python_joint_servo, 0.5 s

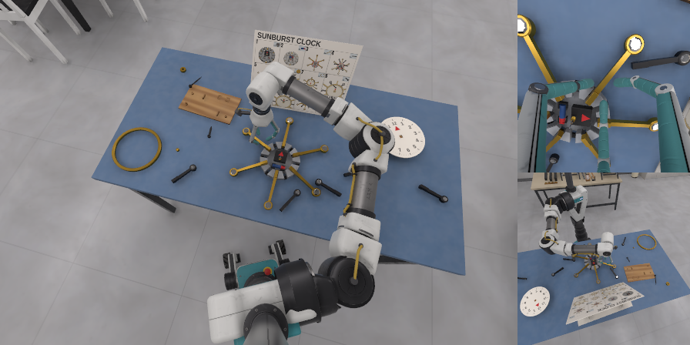R joints 96 37 -83 82 -92 96 -86, 613 -134 884, 0 0 -100, 67 -75 0, 39, tips 0 -26 199, 22 13 199, -22 13 200. Torso joints 256. Base. Camera 141 -20 1753, 35 -8 -93, -22 -98 0
arm.servo_j([1.671, 0.640, -1.442, 1.436, -1.610, 1.681, -1.506])
arm.gripper.move(0.039)
arm.move_thumb(0.000, -0.026, 0.199)
arm.move_index(0.022, 0.013, 0.199)
arm.move_middle(-0.022, 0.013, 0.200)
torso.move(0.256)
base.move(0.000, 0.000, 0.000)

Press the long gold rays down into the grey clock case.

arm.servo_j([1.653, 0.823, -1.427, 1.690, -1.589, 1.684, -1.686])
arm.gripper.move(0.090)
arm.move_thumb(0.000, -0.054, 0.199)
arm.move_index(0.047, 0.027, 0.199)
arm.move_middle(-0.047, 0.027, 0.200)
